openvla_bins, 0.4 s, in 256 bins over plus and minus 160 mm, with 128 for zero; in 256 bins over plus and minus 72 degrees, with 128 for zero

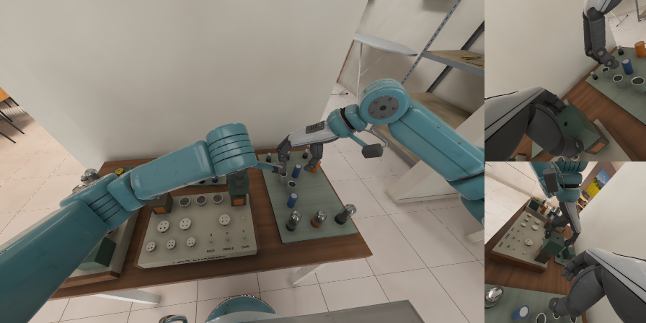R 149 7 457, -1 69 73, -94 -26 24, 46, tips 15 17 124, 21 77 125, 4 77 125. L -14 41 470, 0 69 72, 11 72 -68, 53, tips 16 -10 125, 21 -78 125, 4 -78 125. Base. Head -6 47. Camera 551, 0 -69 -73

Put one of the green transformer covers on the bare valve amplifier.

128 128 128 128 128 128 122 128 128 128 128 128 128 128 128 128 127 136 140 128 127 127 100 128 128 128 128 128 128 128 128 128 128 128 128 128 128
